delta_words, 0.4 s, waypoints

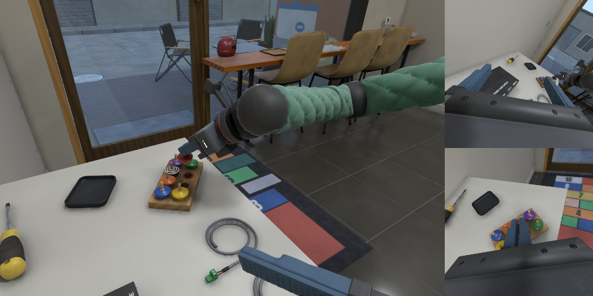R -75 304 517, -70 60 39, 49 -1 87, 5. L -5 184 80, -81 18 56, 53 -19 83, 110. Camera 402, 1 50 86, 100 -1 0

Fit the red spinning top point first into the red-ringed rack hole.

R right 2 down 30 away 5 tipaway 0 close 5 L right 0
